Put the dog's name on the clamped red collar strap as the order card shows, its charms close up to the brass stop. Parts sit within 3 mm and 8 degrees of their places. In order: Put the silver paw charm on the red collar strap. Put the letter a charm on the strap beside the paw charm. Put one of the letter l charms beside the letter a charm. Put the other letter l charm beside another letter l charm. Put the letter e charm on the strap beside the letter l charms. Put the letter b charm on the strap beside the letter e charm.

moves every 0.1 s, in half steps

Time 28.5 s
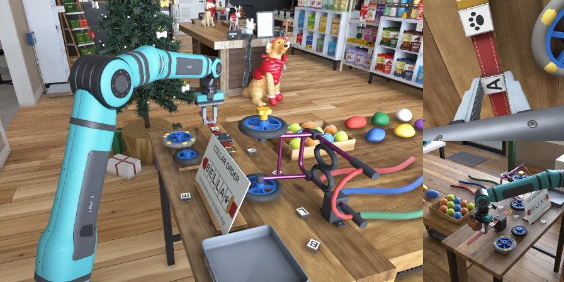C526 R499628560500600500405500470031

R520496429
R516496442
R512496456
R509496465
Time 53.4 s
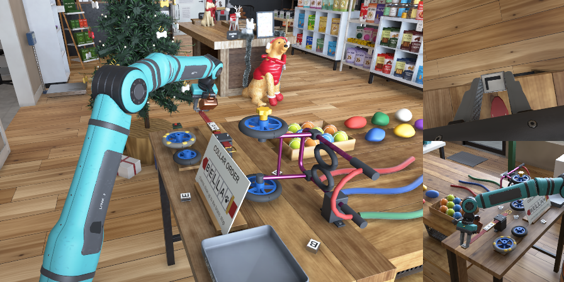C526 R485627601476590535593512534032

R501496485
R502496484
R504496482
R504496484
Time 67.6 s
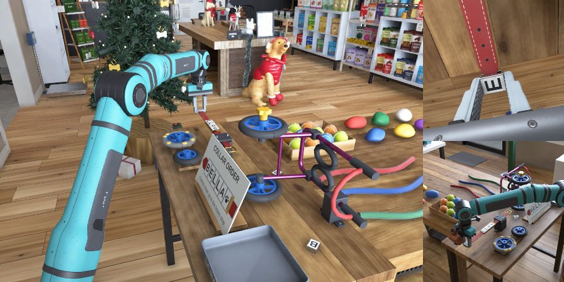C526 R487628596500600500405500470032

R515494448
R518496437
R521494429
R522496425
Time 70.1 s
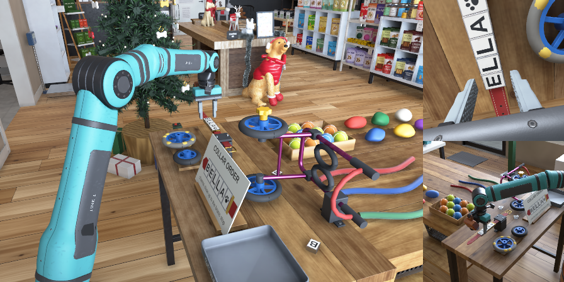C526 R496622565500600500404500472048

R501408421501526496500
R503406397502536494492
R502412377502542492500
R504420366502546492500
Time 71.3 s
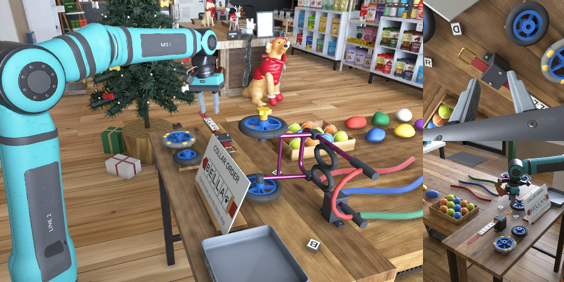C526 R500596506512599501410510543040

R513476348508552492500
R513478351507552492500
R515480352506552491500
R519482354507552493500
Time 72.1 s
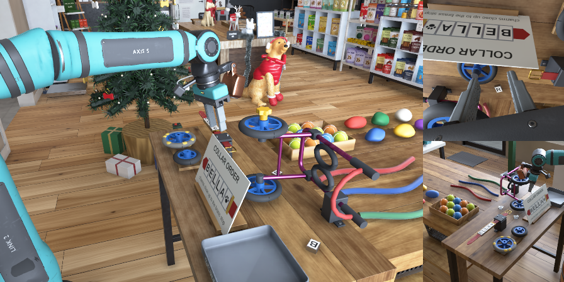C526 R507591462520598502447509584040

R542498367509552494500
R549500371510552494500
R558508377510552494500
R565512384511552494500
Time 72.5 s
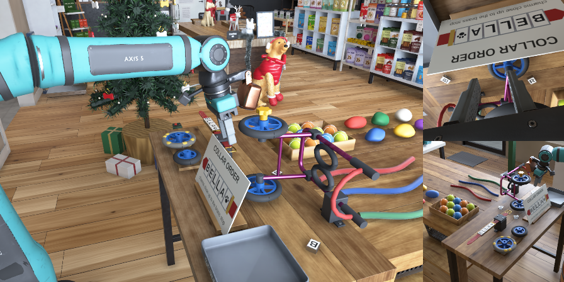C526 R513592445523597502469506595040

R574520390510552495500
R580524396512554495500
R587532402511554496500
R590540407511552495500
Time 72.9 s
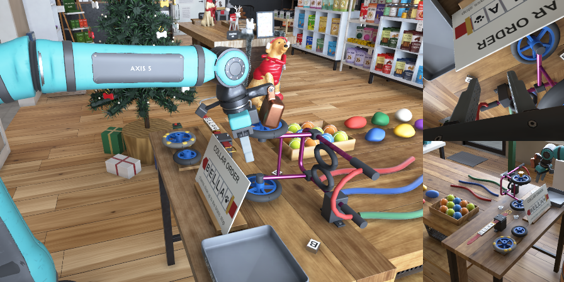C526 R526596427525597501501499600040

R593548411510552496500
R593558415512552496500
R592570418512552495500
R592582423511550494500
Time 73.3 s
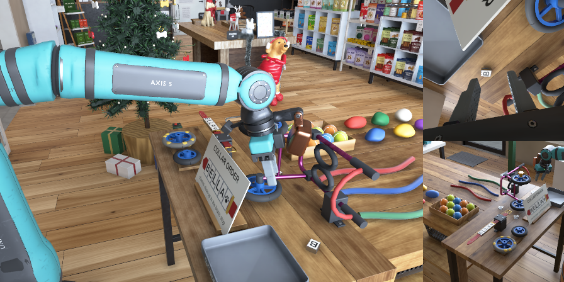C526 R540605414527596500528492596040

R590596432509546494500
R588606440509542495500
R582612453507534495500
R575612462505528496500
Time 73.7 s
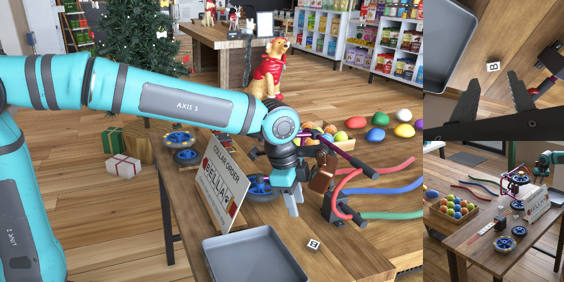C526 R553621405529596498547487587040

R564608471502520495500
R553598480502514495500
R537580487
R525560491501506497500
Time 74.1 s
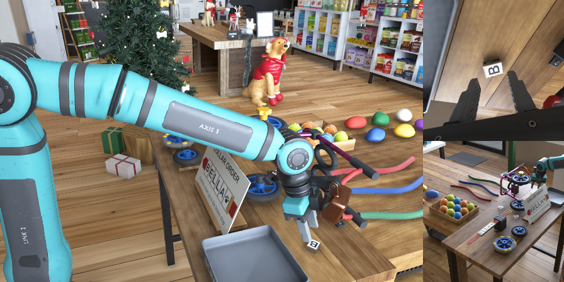C526 R561635402531595497553485583040

R514536496
hold
R502506499500500500500
hold
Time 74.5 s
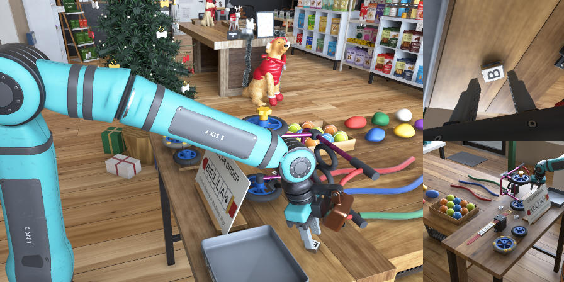C526 R563640402531595497554485582040

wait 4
R498498501
R498498504
hold
hold
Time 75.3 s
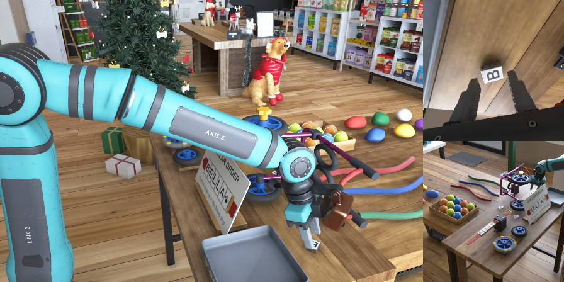C526 R563640402531595497554485583040

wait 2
R500506500
R502512499
R504520499
R504522499
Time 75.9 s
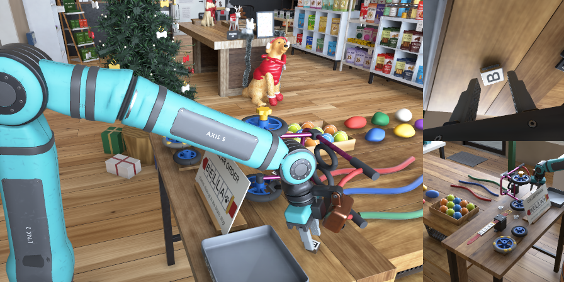C526 R563641402531595497554485583040

R504520499
R504516499
hold
hold
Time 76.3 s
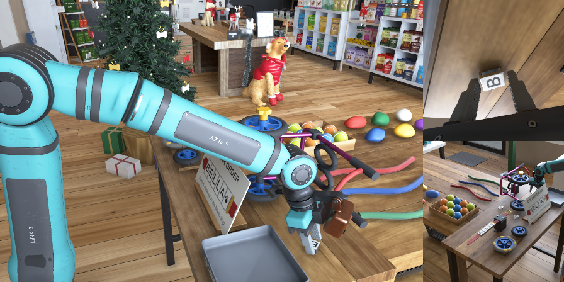C526 R564645402531595497554485583040

hold
R497498499500500500461
hold
hold
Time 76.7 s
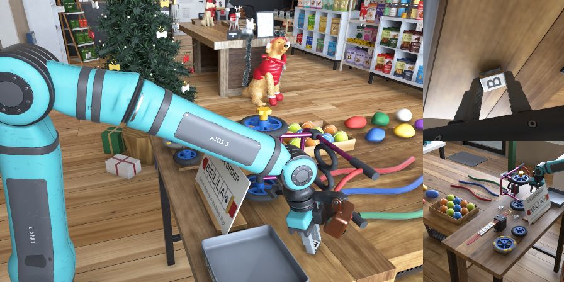C526 R564645402531595497554485583032

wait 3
R491476501
R481452503500498500500
R468422506500496500500
R457406511501494502500
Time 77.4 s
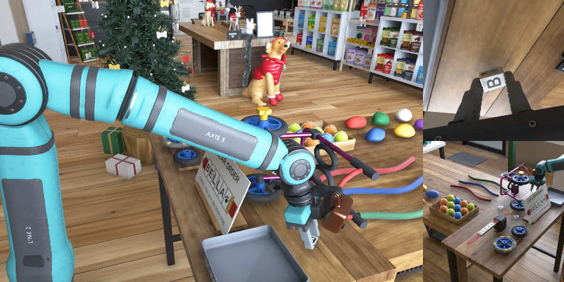C526 R562640403531595497554485583032

R449396516500490504500
R442392520500488504500
R432386528501484506500
R425382535500478507500
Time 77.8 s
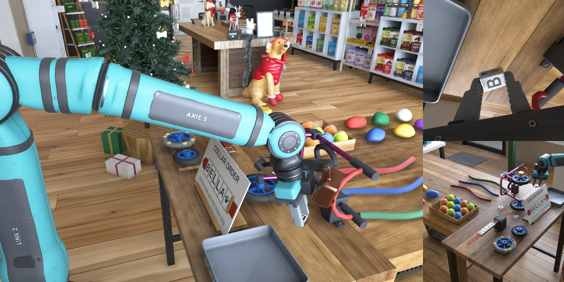C526 R554624405529596499549486586032

R416382546500472507500
R410386557498466508500
R405396569497462508500
R402406580494456507500
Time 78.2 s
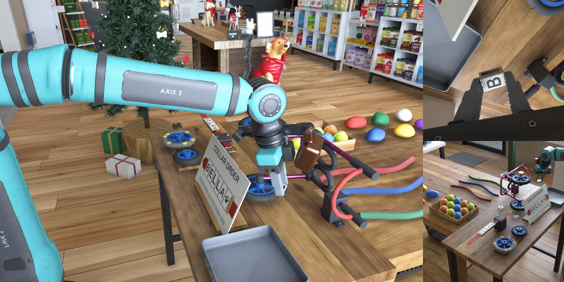C526 R541607413526597502536489593032

R399420590494452507500
R397432598494450506500
R398444606496448507500
R400454613497446507500
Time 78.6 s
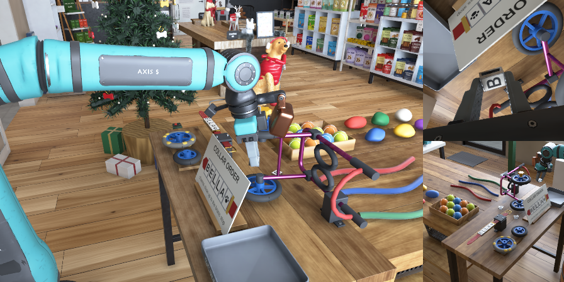C526 R526595427522598504511493599032

R405466619497446508500
R407474626498446508500
R416482633498446508500
R426488639499446508500
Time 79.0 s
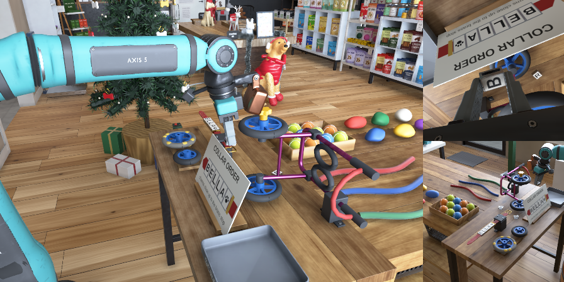C526 R512591446516598508483495598032

R437494645499448506500
R445500649499448506500
R451504652500450506500
R456508655502450507500
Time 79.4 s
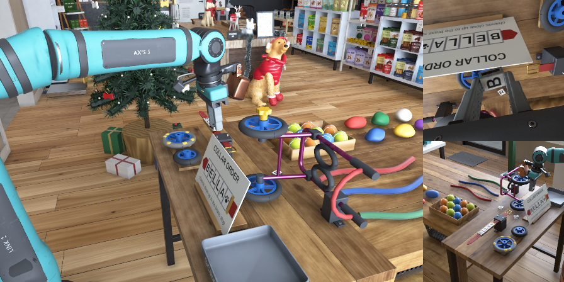C526 R504590468511599510457496590032

R460510654501450507500
R465512654502450505500
R467514655504452505500
R470516657504452505500
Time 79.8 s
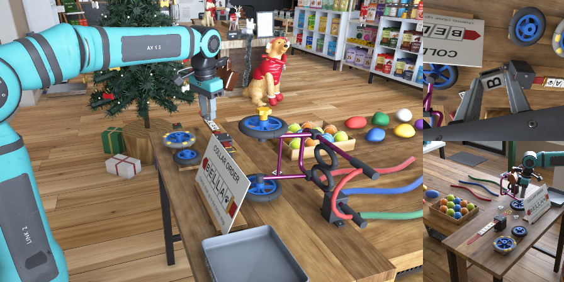C526 R498592491505599512436494576032

R473518655505452504500
R475520656504452504500
R477522655507452505500
R476522655507454505500
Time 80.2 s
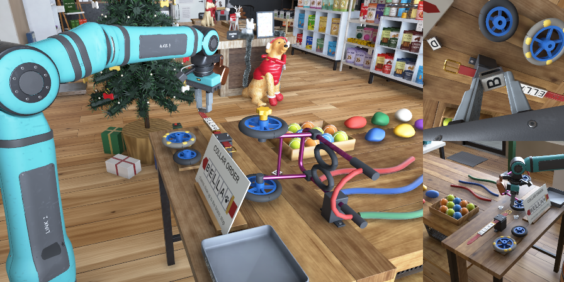C526 R494595514500599514419491558032

R478522655508454504500
R481524655508454505500
R482526655508454502500
R482528656508454503500
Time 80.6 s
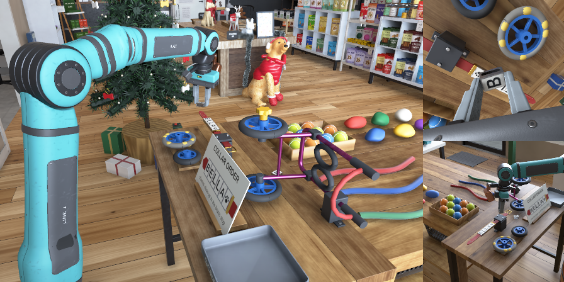C526 R491598538494598516408488536032

R483528655510454503500
R482528653509454503500
R484532650511454503500
R483538650511454502500
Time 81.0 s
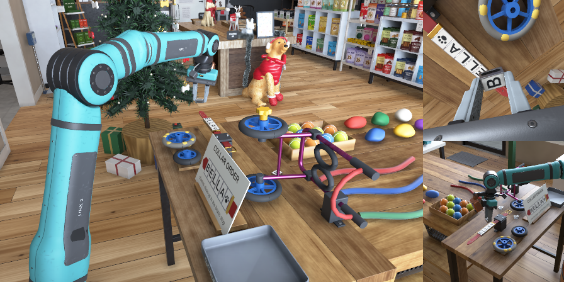C526 R489603561488598518402486512032

R484546647510454503500
R486554643512456501500
R485562638512456502500
R487570627512458501500
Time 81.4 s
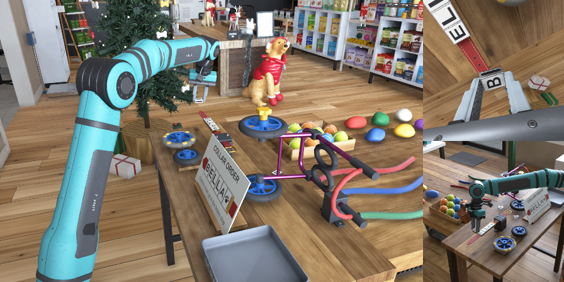C526 R487611584483596520402485488032

R490574610512462502500
R491574590510470502500
R494564558508480502500
R497552532504488501500
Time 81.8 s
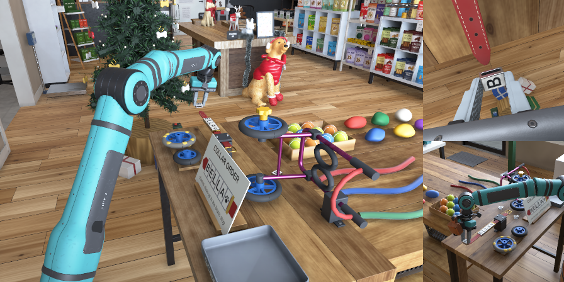C526 R485622599478595521406485470032

R498534512
hold
hold
hold
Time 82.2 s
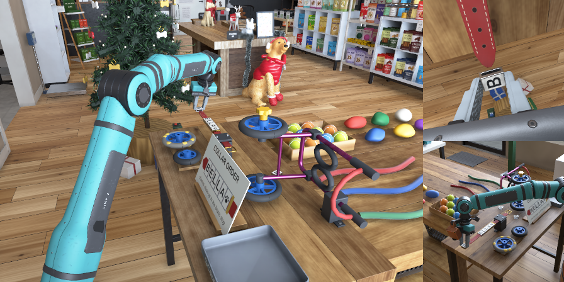C526 R485627601477595521407485467032

hold
hold
hold
hold
R499496496
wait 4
R499496496
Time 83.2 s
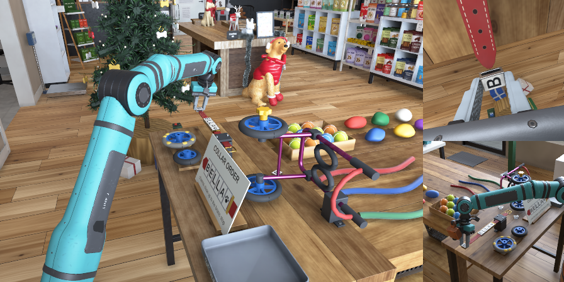C526 R485627601477595521407485467032

R501496492
R502496488
R503496484
R502496484501500498500
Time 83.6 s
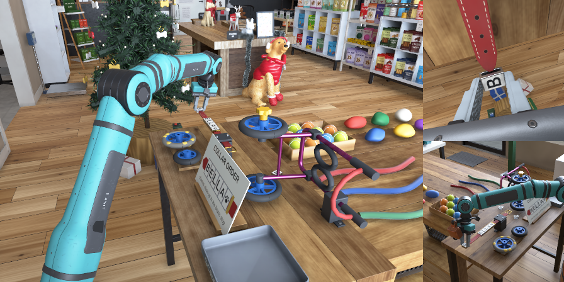C526 R486627599477595521407485467032

R502496484
R501496485
hold
hold
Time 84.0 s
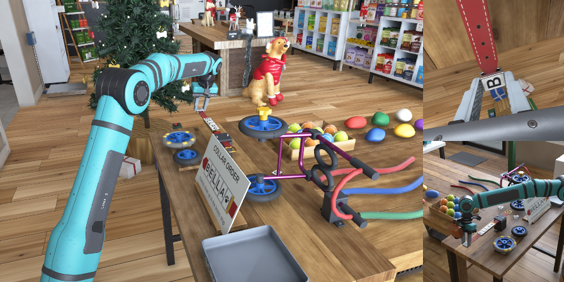C526 R486627598478595521407486467032

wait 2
R501496490
R505496480
R511496464
R514494448
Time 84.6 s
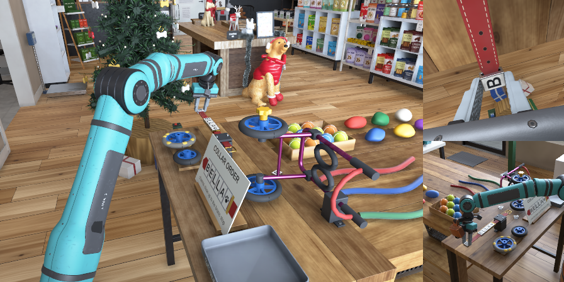C526 R487627596478595521407486467032

R516496436
R518496430
R522496427
R522496427
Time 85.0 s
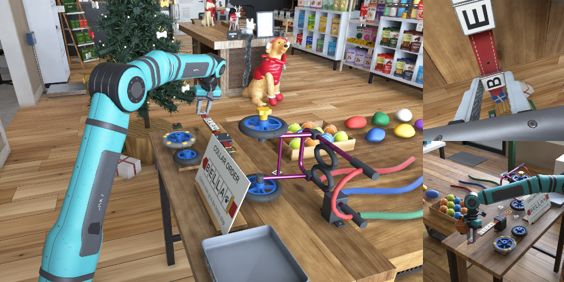C526 R490627586478595521407486467032

R520496433
R516496442
R512496455
R508496467
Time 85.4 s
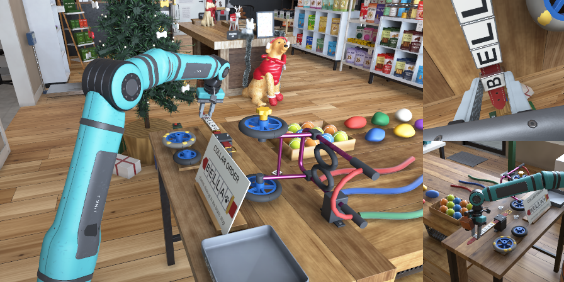C526 R493627577478595521407486467032

R504498476500500500500
R504496482
hold
R500496494
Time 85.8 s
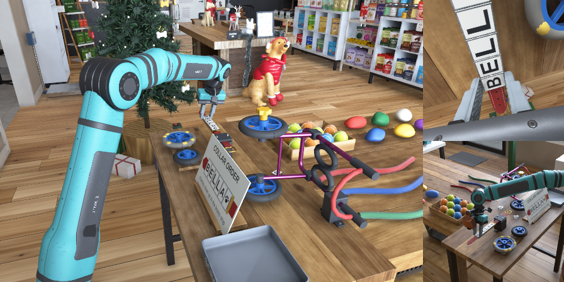C526 R494627574478595521407486467032

hold
hold
R499496496500500500516
hold
hold
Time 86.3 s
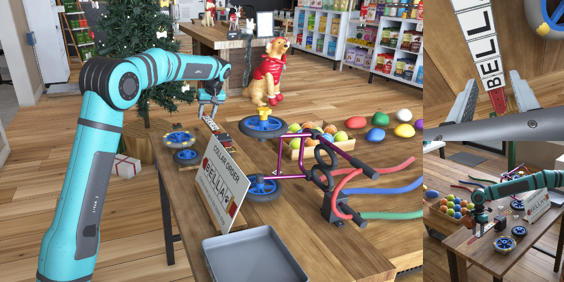C526 R494627574478595521407486467046

hold
R501486496
R505464491
R513436488499500497500
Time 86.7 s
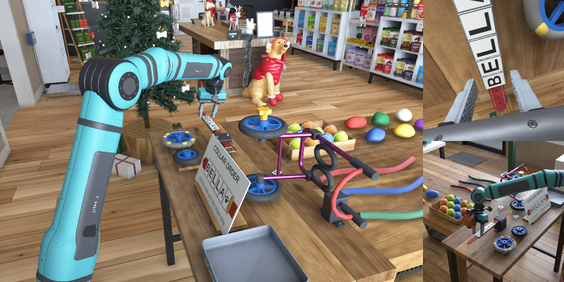C526 R494625573478595521407485467048

R521410484
R522400485496500494500
R518406485493500491500
R510418484488500487500
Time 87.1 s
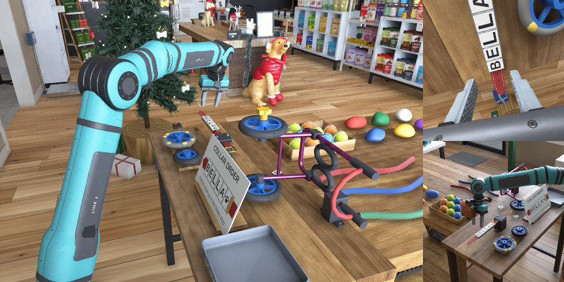C526 R498611571481596519406488468048

R500432483481500481500
R495442479476502477500
R491452476475502474500
R489460477477502475500
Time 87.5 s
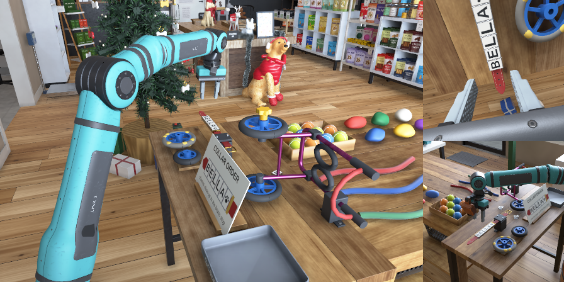C526 R497602568492599508405495469048

R489470482482500479500
R492478485486500485500
hold
hold
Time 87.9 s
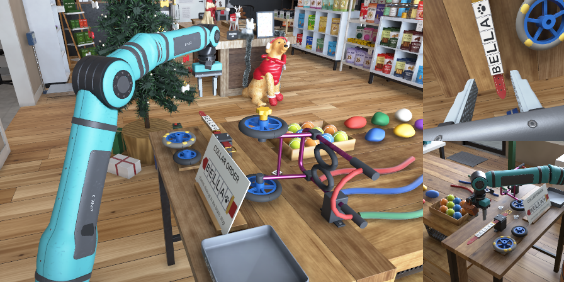C526 R496600566499600501405500470048

hold
hold
hold
hold
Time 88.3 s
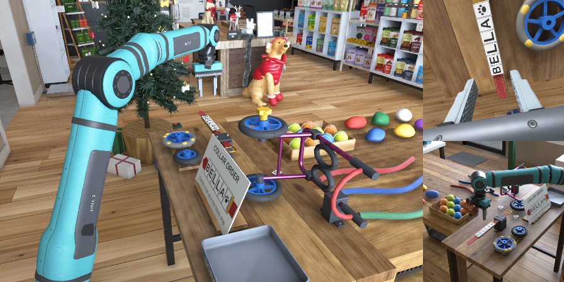C526 R496599566500600500405500470048

hold
hold
hold
hold
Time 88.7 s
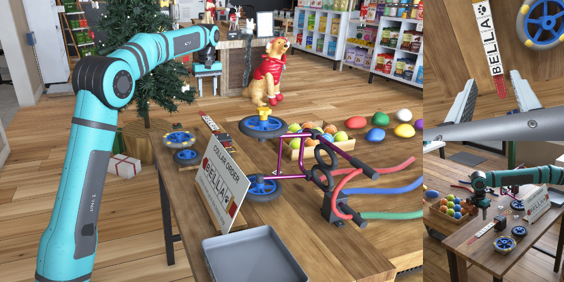C526 R496599566500600500405500470048

done
